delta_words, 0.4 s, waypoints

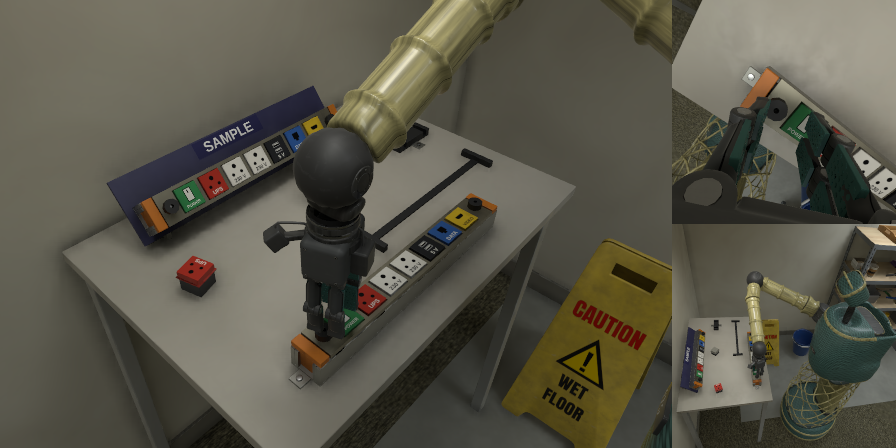R 6 571 489, 1 100 0, 37 0 93, 40. Base. Camera 1523, 1 65 76, 100 -2 0

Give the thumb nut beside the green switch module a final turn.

R left 10 near 11 ccw 8 tipleft 1 B500500500
